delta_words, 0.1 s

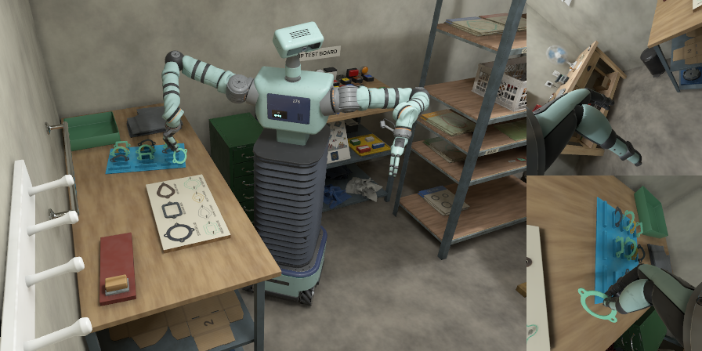R -378 1005 1752, 36 93 0, -74 29 61, 0, tips 13 34 104, 18 43 105, 3 43 105. L 496 902 1454, 0 100 0, 28 0 96, 81, tips 13 10 103, 18 -89 104, 3 -89 105. Base. Camera 1126, 1 54 84, 100 -1 0

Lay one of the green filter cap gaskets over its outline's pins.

R right 16 down 6 near 36 tipnear 6 ccw 14 tipright 9t501513495i499491496m500496498 L right 0 tipaway 0 B500500500
